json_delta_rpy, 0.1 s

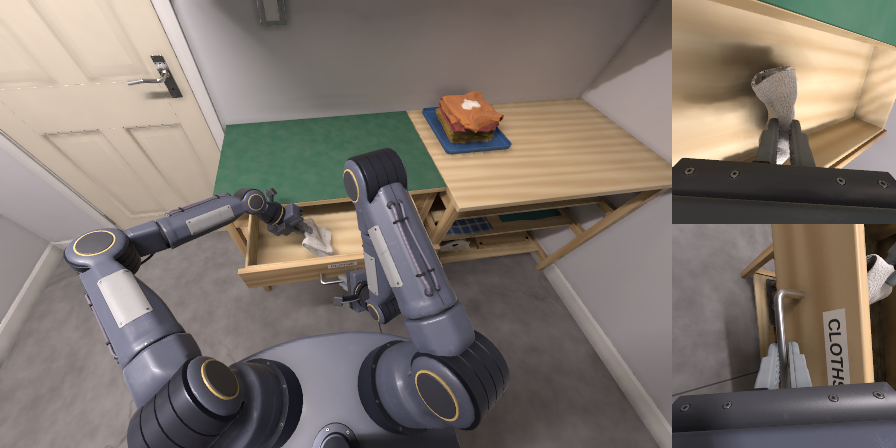R 357 -68 703, 62 36 -70, 75 1 66, 10. L 517 33 763, 1 -62 -79, 1 -79 62, 12. Base. Head -7 54. Camera 45 -8 1454, 58 -7 -81, -12 -99 0

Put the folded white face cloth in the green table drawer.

{"right": {"grip": 0.00}, "left": {"position": {"x": 0.0, "y": 4.7, "z": -4.9}, "rotation": {"roll": 0.8, "pitch": -0.1, "yaw": 0.0}, "grip": 0.07}}
